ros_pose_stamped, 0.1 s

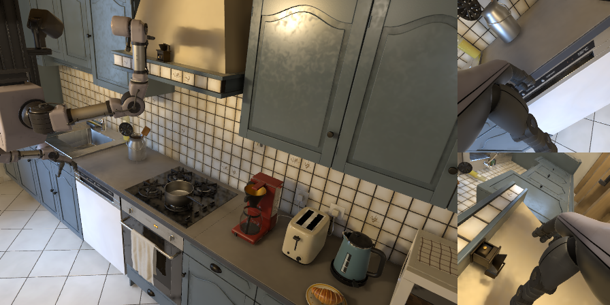R 498 -275 1905, 98 0 -17, 0 100 0, 96, tips 15 -12 123, 26 105 124, 5 106 125, -16 106 122, -40 102 103. L 362 376 984, 0 0 -100, -100 0 0, 96, tips 15 12 123, 26 -105 124, 5 -106 125, -16 -106 122, -40 -102 103. Base. Camera -469 -1491 2036, 75 52 -41, 60 -79 9
right_pose: {position: {x: 0.4982, y: -0.2749, z: 1.9054}, orientation: {x: -0.001, y: 0.766, z: 0.002, w: 0.643}}
right_gripper: {position: 0.0960}
right_thumb: {thumb_x: 0.0150, thumb_y: -0.0121, thumb_z: 0.1231}
right_index: {index_x: 0.0259, index_y: 0.1054, index_z: 0.1244}
right_middle: {middle_x: 0.0050, middle_y: 0.1064, middle_z: 0.1253}
right_ring: {ring_x: -0.0161, ring_y: 0.1062, ring_z: 0.1217}
right_little: {little_x: -0.0397, little_y: 0.1021, little_z: 0.1032}
left_pose: {position: {x: 0.3621, y: 0.3759, z: 0.9839}, orientation: {x: -0.707, y: 0.707, z: 0.000, w: 0.000}}
left_gripper: {position: 0.0960}
left_thumb: {thumb_x: 0.0150, thumb_y: 0.0120, thumb_z: 0.1231}
left_index: {index_x: 0.0259, index_y: -0.1054, index_z: 0.1244}
left_middle: {middle_x: 0.0050, middle_y: -0.1062, middle_z: 0.1253}
left_ring: {ring_x: -0.0161, ring_y: -0.1063, ring_z: 0.1217}
left_little: {little_x: -0.0397, little_y: -0.1020, little_z: 0.1032}
base: {forward: 0.0000, left: 0.0000, turn_left: 0.000}

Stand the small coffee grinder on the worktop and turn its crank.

right_pose: {position: {x: 0.4982, y: -0.2753, z: 1.9057}, orientation: {x: -0.002, y: 0.766, z: 0.002, w: 0.643}}
right_middle: {middle_x: 0.0050, middle_y: 0.1063, middle_z: 0.1253}
right_ring: {ring_x: -0.0161, ring_y: 0.1062, ring_z: 0.1218}
right_little: {little_x: -0.0397, little_y: 0.1020, little_z: 0.1032}
left_pose: {position: {x: 0.3622, y: 0.3748, z: 0.9837}, orientation: {x: -0.707, y: 0.707, z: 0.000, w: 0.000}}
base: {forward: -0.0031, left: 0.0145, turn_left: 0.000}
